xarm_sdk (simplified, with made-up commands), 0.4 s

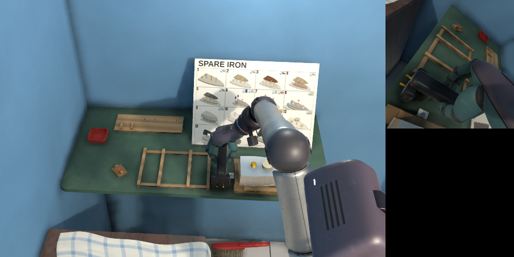R 533 -140 921, 0 1 -100, 74 68 1, 27, tips 14 25 124, 24 67 125, 7 67 125, -10 42 56, -22 42 51. Base. Camera -202 623 2014, 56 -48 -67, -66 -75 0
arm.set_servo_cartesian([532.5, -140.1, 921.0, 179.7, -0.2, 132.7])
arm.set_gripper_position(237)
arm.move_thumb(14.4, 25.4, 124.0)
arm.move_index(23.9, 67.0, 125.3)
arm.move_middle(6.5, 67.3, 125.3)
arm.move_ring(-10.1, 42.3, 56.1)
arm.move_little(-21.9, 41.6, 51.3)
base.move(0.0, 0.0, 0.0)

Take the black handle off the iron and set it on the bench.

arm.set_servo_cartesian([532.3, -140.1, 920.2, 179.8, -0.3, 132.7])
arm.set_gripper_position(275)
arm.move_thumb(14.5, 22.0, 124.0)
arm.move_index(23.9, 70.2, 125.2)
arm.move_middle(6.2, 70.4, 125.3)
arm.move_ring(-10.1, 41.4, 56.1)
arm.move_little(-21.2, 40.7, 52.1)
